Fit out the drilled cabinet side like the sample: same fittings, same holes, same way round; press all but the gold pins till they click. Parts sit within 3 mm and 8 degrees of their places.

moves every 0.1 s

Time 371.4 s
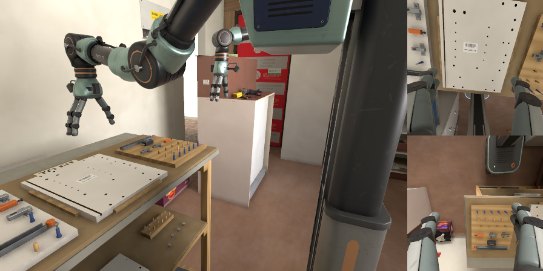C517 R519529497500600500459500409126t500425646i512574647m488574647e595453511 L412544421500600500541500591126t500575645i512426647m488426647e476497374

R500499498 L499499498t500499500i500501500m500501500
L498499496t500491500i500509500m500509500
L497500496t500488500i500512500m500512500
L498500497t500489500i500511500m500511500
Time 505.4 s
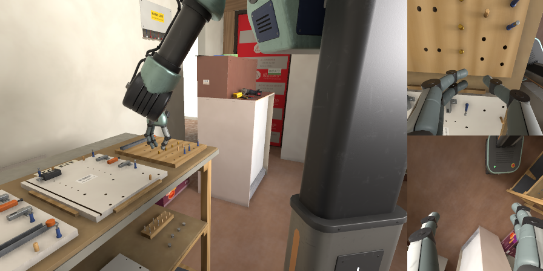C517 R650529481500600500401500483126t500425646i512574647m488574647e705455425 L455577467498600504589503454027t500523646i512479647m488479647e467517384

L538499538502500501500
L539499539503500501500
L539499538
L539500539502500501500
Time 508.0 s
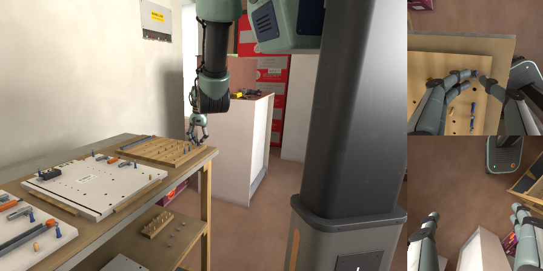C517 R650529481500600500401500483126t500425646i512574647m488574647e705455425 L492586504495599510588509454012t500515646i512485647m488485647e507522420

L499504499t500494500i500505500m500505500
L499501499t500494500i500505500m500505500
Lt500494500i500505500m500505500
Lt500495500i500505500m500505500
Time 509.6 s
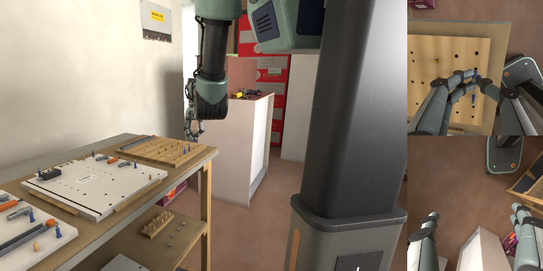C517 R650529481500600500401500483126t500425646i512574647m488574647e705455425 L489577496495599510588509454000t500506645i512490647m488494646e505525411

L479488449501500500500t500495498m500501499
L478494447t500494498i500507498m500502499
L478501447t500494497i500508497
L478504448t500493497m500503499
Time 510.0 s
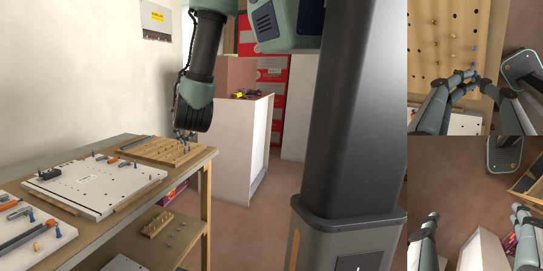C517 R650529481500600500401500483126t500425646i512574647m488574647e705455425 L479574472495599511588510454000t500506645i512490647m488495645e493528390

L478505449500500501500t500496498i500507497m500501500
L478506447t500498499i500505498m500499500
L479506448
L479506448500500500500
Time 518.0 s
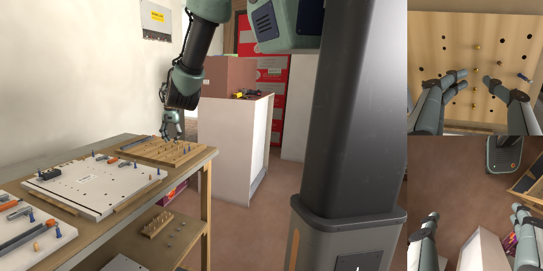C517 R650529481500600500401500483126t500425646i512574647m488574647e705455425 L461581500497600508588506454026t500522646i512479647m488479647e484518418

L500501499
hold
hold
L499505499t500495500i500505500m500506500
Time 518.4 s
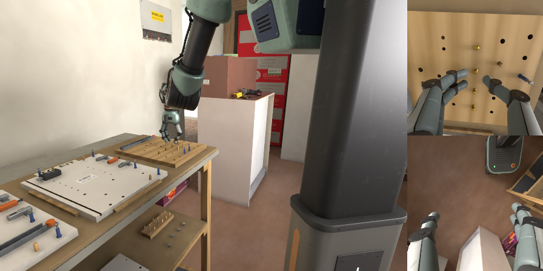C517 R650529481500600500401500483126t500425646i512574647m488574647e705455425 L462582500497600508588506454026t500522646i512479647m488479647e485518418

L499510499
L499512499t500495500i500505500m500506500
L499510499t500495500i500505500m500506500
L499506499t500495500i500505500m500506500
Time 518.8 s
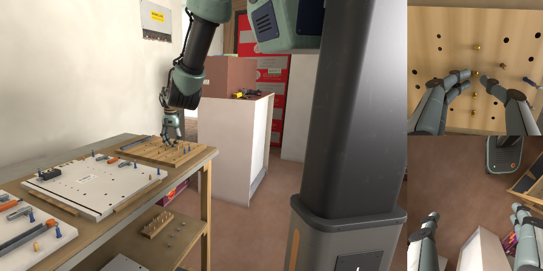C517 R650529481500600500401500483126t500425646i512574647m488574647e705455425 L461586500497600508588506454014t500516646i512484647m488486647e485518419

L499502499t500495500i500505500m500506500
Lt500495500i500506500m500506500
Lt500495500i500506500m500506500
Lt500495500i500506500
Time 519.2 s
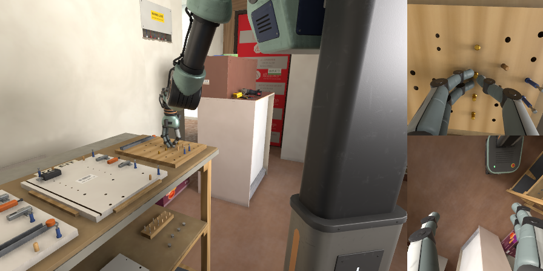C517 R650529481500600500401500483126t500425646i512574647m488574647e705455425 L461587500497600508588506454002t500511646i512490647m488493647e485518419

Lt500499499i500502499m500502499
Lt500496498i500504498m500503498
L500500499t500493496i500506496m500504497
L500499499t500492496i500507496m500505497
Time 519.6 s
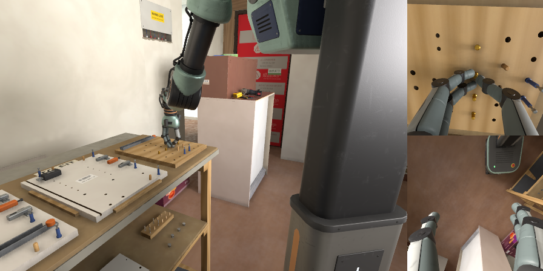C517 R650529481500600500401500483126t500425646i512574647m488574647e705455425 L461587500497600508588506454000t500509645i512491647m488497645e485518419

L500496499i500507497
L500492498i500508497m500503499
L500488498
L498485497t500494498
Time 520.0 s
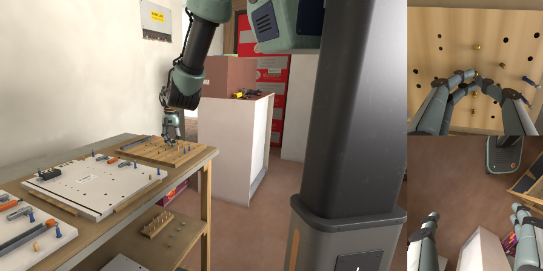C517 R650529481500600500401500483126t500425646i512574647m488574647e705455425 L461585500497600508588506454000t500508644i512491647m488498644e485518419

L491484490
L483485480
L473491469
L466496461
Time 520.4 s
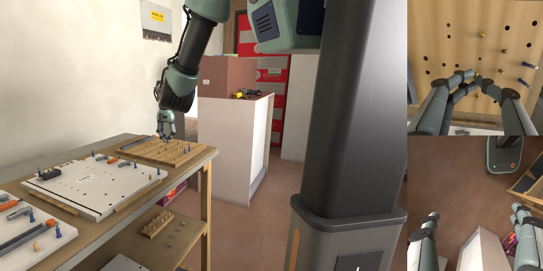C517 R650529481500600500401500483126t500425646i512574647m488574647e705455425 L455579493497600508588506454000t500508645i512491647m488498645e478519411

L463499456501500500500
L462499456
L462500457
L462500457
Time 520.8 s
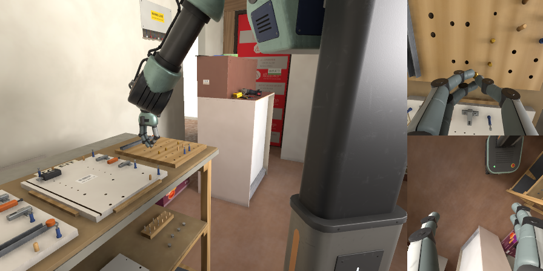C517 R650529481500600500401500483126t500425646i512574647m488574647e705455425 L439579475497600509588507454000t500508645i512491647m488498645e464515394

L464499458
L464499458
L464499457501500500500
L463499456
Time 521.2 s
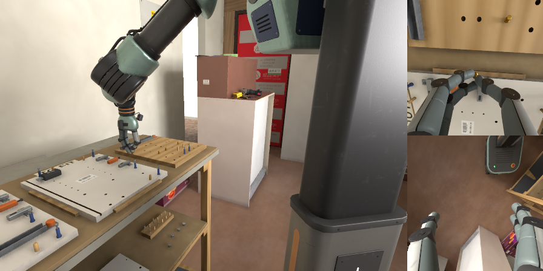C517 R650529481500600500401500483126t500425646i512574647m488574647e705455425 L424579458497600509588507454000t500508645i512491647m488498645e451503379

L463499457
L463499458
L463500457
L464499457
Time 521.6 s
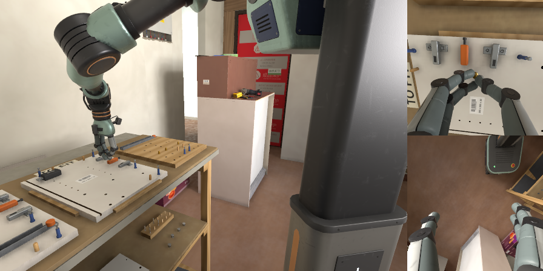C517 R650529481500600500401500483126t500425646i512574647m488574647e705455425 L408579441497599510588507454000t500508645i512491647m488498645e441488370

L464499458
L464499458501500500500
L464499458
L466499459
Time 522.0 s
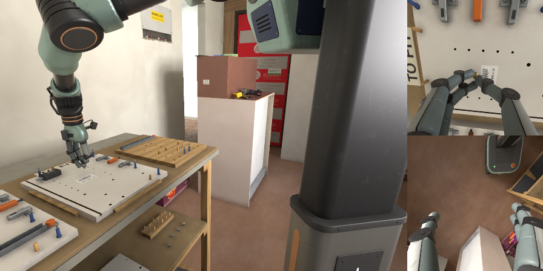C517 R650529481500600500401500483126t500425646i512574647m488574647e705455425 L392579424497599511588507454000t500508645i512491647m488498645e436477367

L470501464500500501500
L477503471
L484504480
L491505488
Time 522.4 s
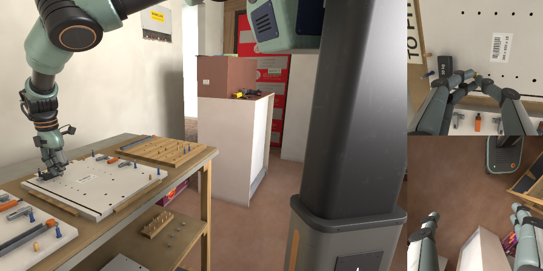C517 R650529481500600500401500483126t500425646i512574647m488574647e705455425 L381580412497599511588508454000t500508645i512491647m488498645e437478367

hold
L500501498
hold
L501499499
hold
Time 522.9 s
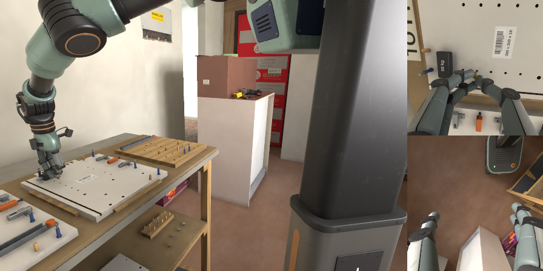C517 R650529481500600500401500483126t500425646i512574647m488574647e705455425 L380581411497599511588508454000t500508645i512491647m488498645e438480367

hold
hold
L502498499
hold
hold
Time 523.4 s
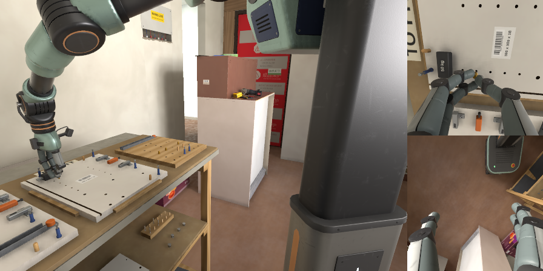C517 R650529481500600500401500483126t500425646i512574647m488574647e705455425 L381581411497599511588508454000t500508645i512491647m488498645e437479367

hold
L500500498
L501503498
L501504498
L501504499
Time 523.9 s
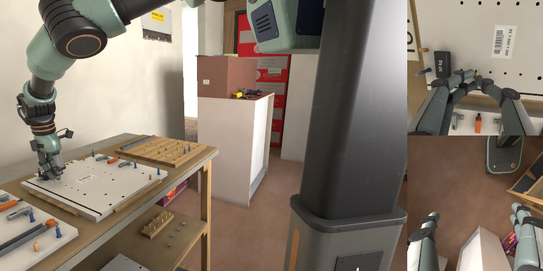C517 R650529481500600500401500483126t500425646i512574647m488574647e705455425 L381583410496599511588508454000t500508645i512491647m488498645e438481367

L501504499
L501505499
L501505500
L501505499
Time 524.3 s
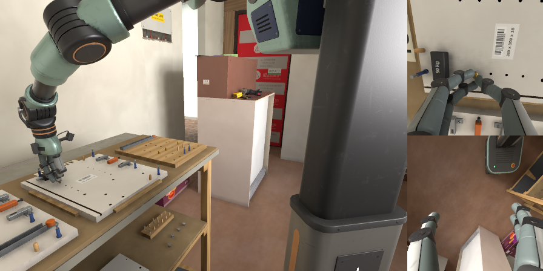C517 R650529481500600500401500483126t500425646i512574647m488574647e705455425 L381585411497599511588508454000t500508645i512491647m488498645e439484368

L500505499
L500505499
hold
L501501499
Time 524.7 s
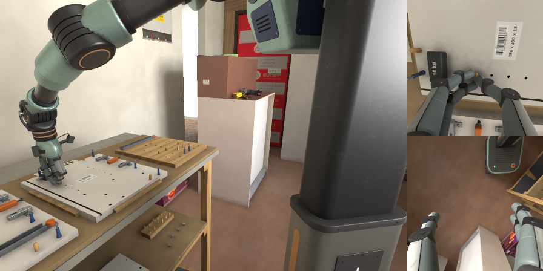C517 R650529481500600500401500483126t500425646i512574647m488574647e705455425 L381587411497599511588508454000t500508645i512491647m488498645e440486369

hold
hold
hold
Lt500497499i500505499m500501500
L500500499t500501500i500501500m500501500
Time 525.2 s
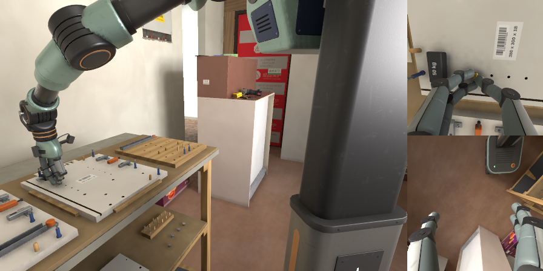C517 R650529481500600500401500483126t500425646i512574647m488574647e705455425 L381587411496599511588508454000t500508645i512491647m488498645e440486369

Lt500502500i500499500m500498500
L501497499t500503500i500497500m500497500
L504489502t500504500i500496499m500495500
L508481508t500508500i500492499m500489501
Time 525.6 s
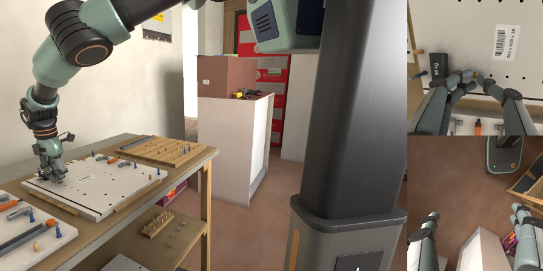C517 R650529481500600500401500483126t500425646i512574647m488574647e705455425 L381585412496599510588508454004t500512645i512488647m488495645e440485368

L518479520t500510500i500491499m500485501
L528482531i500493500m500487501
L535489540t500505500m500491501
L538496543
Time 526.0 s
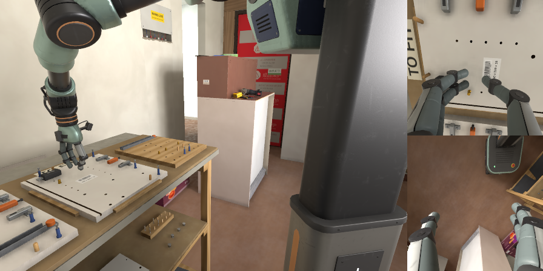C517 R650529481500600500401500483126t500425646i512574647m488574647e705455425 L393579425496599510588508454024t500521645i512480646m488481646e436476367

L539499545
L537499544
L537499543
L539499544500500499500m500499500
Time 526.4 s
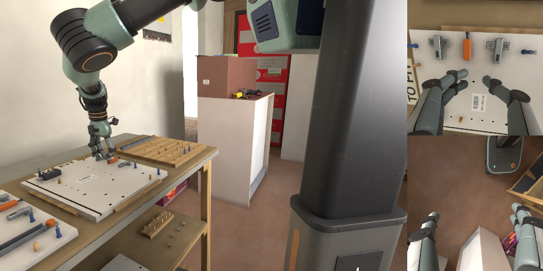C517 R650529481500600500401500483126t500425646i512574647m488574647e705455425 L407579441496599510588508454025t500522645i512480646m488480646e441488370

L538499544
L538499545499500500500
L538499545
L538499544
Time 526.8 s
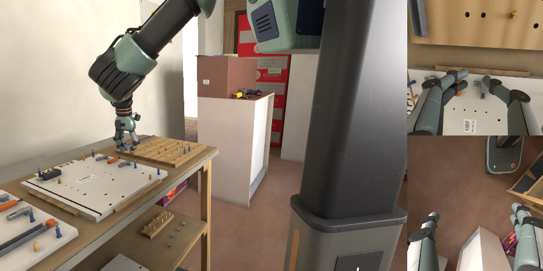C517 R650529481500600500401500483126t500425646i512574647m488574647e705455425 L425579462497600509588507454025t500522645i512480646m488479646e451504381

L538499543
L538499543
L538499544
L538499544500500499500
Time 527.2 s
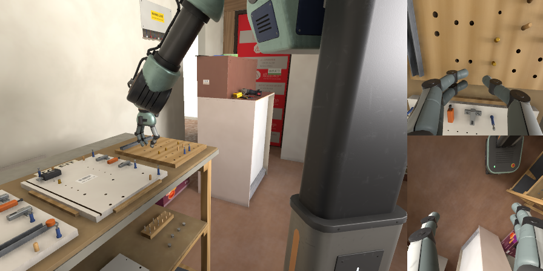C517 R650529481500600500401500483126t500425646i512574647m488574647e705455425 L439579478497600509588507454025t500522645i512480646m488479646e465515397

L538499544
L537499544499500500500
L537499543
L536499542
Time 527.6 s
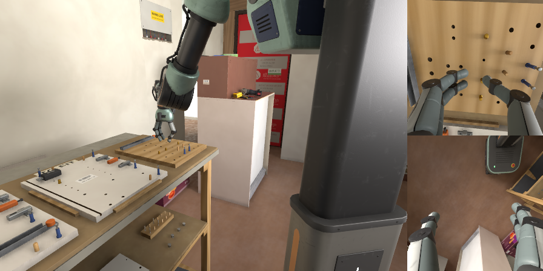C517 R650529481500600500401500483126t500425646i512574647m488574647e705455425 L457579499497600508589506454025t500522645i512480646m488479646e479517415

L532501537
L526503530
L517505519
L509506510
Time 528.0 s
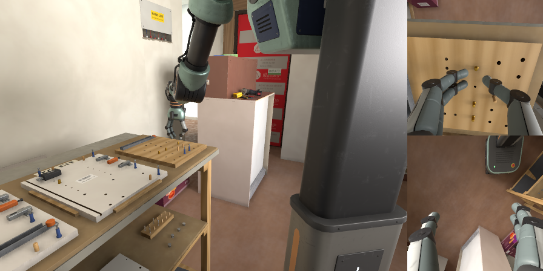C517 R650529481500600500401500483126t500425646i512574647m488574647e705455425 L467580510497600508588506454025t500522645i512480646m488479646e489514428

L503504503
hold
hold
hold
hold
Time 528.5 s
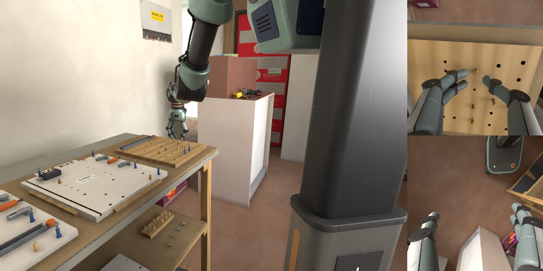C517 R650529481500600500401500483126t500425646i512574647m488574647e705455425 L467581511497600508589506454025t500522645i512480646m488479646e489514429

hold
L499500499
L498500498
hold
hold
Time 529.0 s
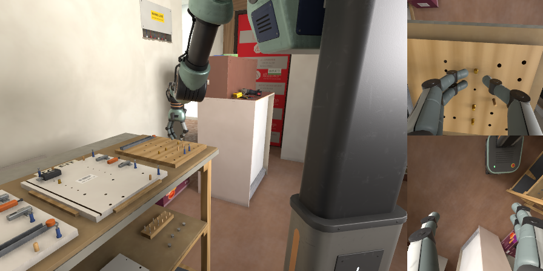C517 R650529481500600500401500483126t500425646i512574647m488574647e705455425 L467581511497600508589506454025t500522645i512480646m488479646e489514429

hold
L500505499t500497500i500503500m500504500
L500510499t500496500i500504500
L500512499t500496500i500504500m500504500
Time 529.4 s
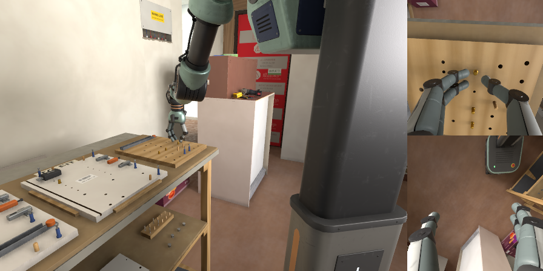C517 R650529481500600500401500483126t500425646i512574647m488574647e705455425 L467584511497600508589506454020t500519645i512482646m488482646e489513430

L500509499t500496500i500504500m500504500
L500507499t500496500i500504500m500504500
Lt500496500i500504500m500504500
L499500499t500496500i500504500m500505500
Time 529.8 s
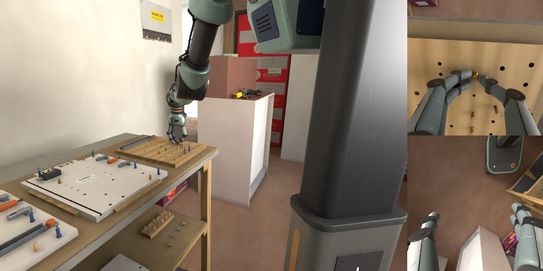C517 R650529481500600500401500483126t500425646i512574647m488574647e705455425 L467587511497600508589506454011t500514645i512487646m488486646e490513431

Lt500496500i500504500m500505500
Lt500496500i500504500m500505500
Lt500496500i500504500m500505500
Lt500496500i500505500m500505500
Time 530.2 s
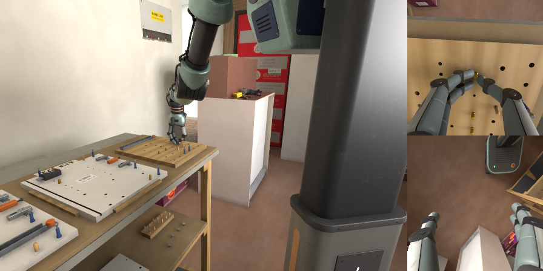C517 R650529481500600500401500483126t500425646i512574647m488574647e705455425 L467587511497600508589506454002t500510645i512490647m488492647e490513431

Lt500501500i500499500m500505500
Lt500498499i500502499m500501499
L500496498t500495497i500505497m500502498
L500492498t500492496i500507497m500503497
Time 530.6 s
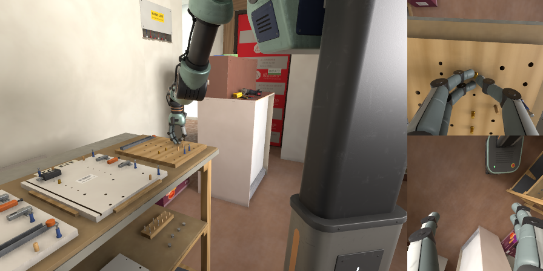C517 R650529481500600500401500483126t500425646i512574647m488574647e705455425 L467586511497600508589506454000t500509645i512491646m488495645e490513430

L500488499t500493497
L498485497
L490484489i500507497m500501500
L481485479
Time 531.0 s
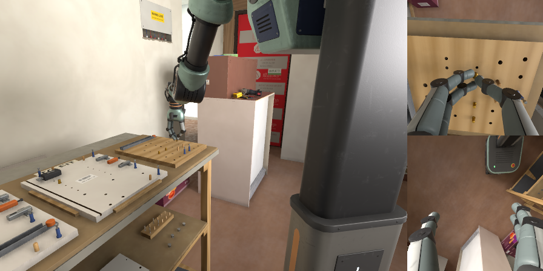C517 R650529481500600500401500483126t500425646i512574647m488574647e705455425 L465580508497600508589506454000t500508644i512491646m488497644e488514428

L469491468
L462496461
L459499457
L458499456501500500500
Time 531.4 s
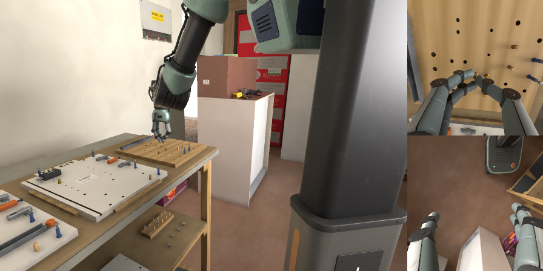C517 R650529481500600500401500483126t500425646i512574647m488574647e705455425 L449579493497600508588506454000t500508644i512491646m488497644e477517414

L459500458
L459500457
L459499457
L460499457
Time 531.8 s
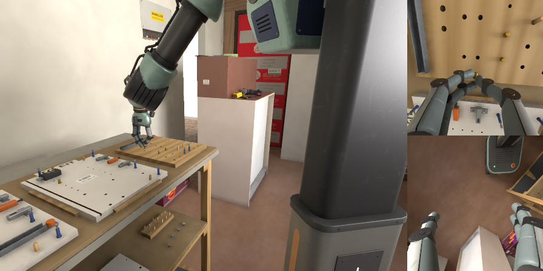C517 R650529481500600500401500483126t500425646i512574647m488574647e705455425 L432579476497600509588507454000t500508644i512491646m488497644e463513398

L460499457501500500500
L460500457
L459499457
L459499458
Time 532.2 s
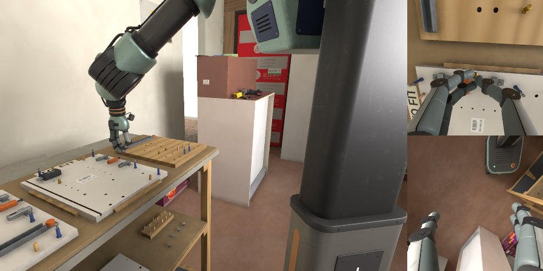C517 R650529481500600500401500483126t500425646i512574647m488574647e705455425 L415579458497599510588507454000t500508644i512491646m488497644e450503383

L460499458
L462500459
L467501464501500500500
L473502470
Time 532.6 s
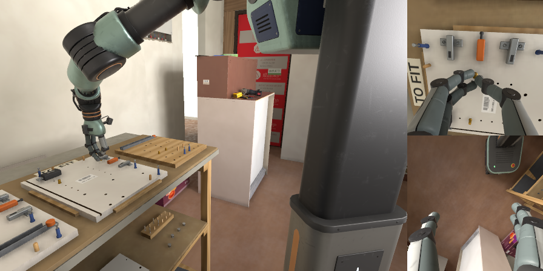C517 R650529481500600500401500483126t500425646i512574647m488574647e705455425 L399579443497599511588507454000t500508644i512491646m488497644e443492376

L481504479
L489505487500500501500
L496504495
L500501498
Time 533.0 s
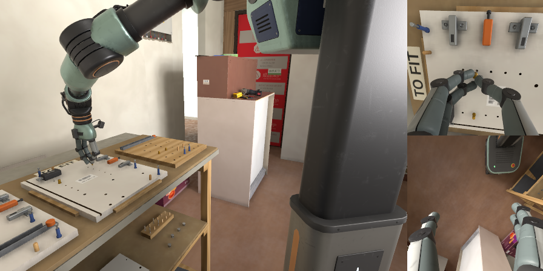C517 R650529481500600500401500483126t500425646i512574647m488574647e705455425 L395581439497599511588508454000t500508644i512491646m488497644e442491375

hold
hold
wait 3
L501499500
hold
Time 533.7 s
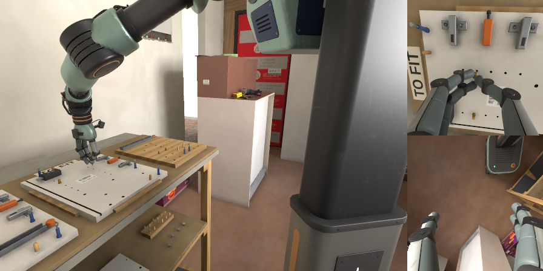C517 R650529481500600500401500483126t500425646i512574647m488574647e705455425 L395581439497599511588508454000t500508644i512491646m488497644e442491375

hold
L501498499
Lt500496499i500508497
L501500498
L502503498
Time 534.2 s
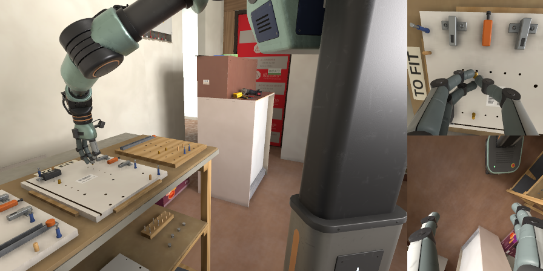C517 R650529481500600500401500483126t500425646i512574647m488574647e705455425 L395581438497599511588508454000t500508645i512491646m488497644e442491375

L502504498
L501504499t500494498i500508497m500502500
L500504499
L500505499
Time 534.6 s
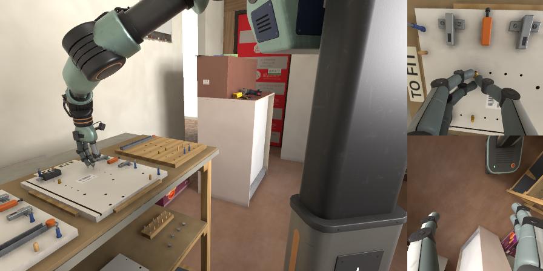C517 R650529481500600500401500483126t500425646i512574647m488574647e705455425 L395584438497599511588508454000t500508645i512491646m488497645e443493375

L501505499
L501504499t500494497i500510496m500502499
L500504499
L500504500
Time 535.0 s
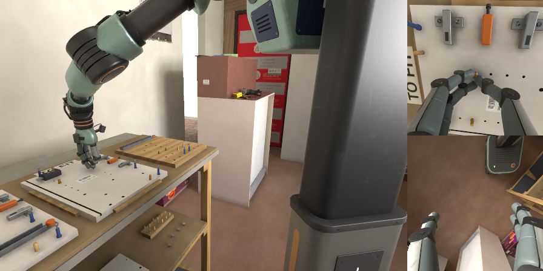C517 R650529481500600500401500483126t500425646i512574647m488574647e705455425 L395585438497599511588508454000t500508645i512491646m488498645e444494376

L501503500
hold
hold
hold
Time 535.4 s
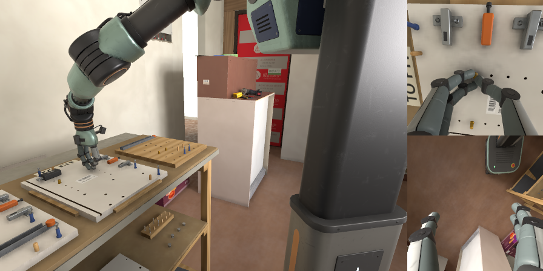C517 R650529481500600500401500483126t500425646i512574647m488574647e705455425 L395587438497599511588508454000t500508645i512491646m488498645e444495377

L500500499t500497499i500505499m500501500
Lt500499500i500501500m500501500
Lt500502500i500499500m500498500
L501497499t500503500i500497500m500497500
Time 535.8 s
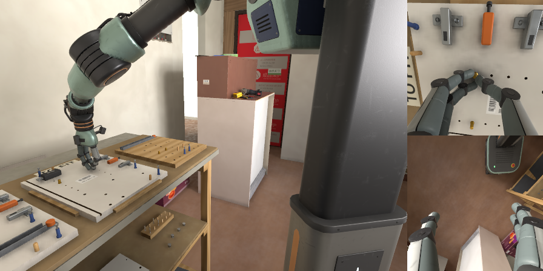C517 R650529481500600500401500483126t500425646i512574647m488574647e705455425 L395587438497599511588508454000t500509645i512490647m488498645e445496377

L504490501t500504500i500496499m500495500
L510482504t500508500i500492499m500489501
L523479511500504500500i500494500m500489501
L535481517500508500500m500491501
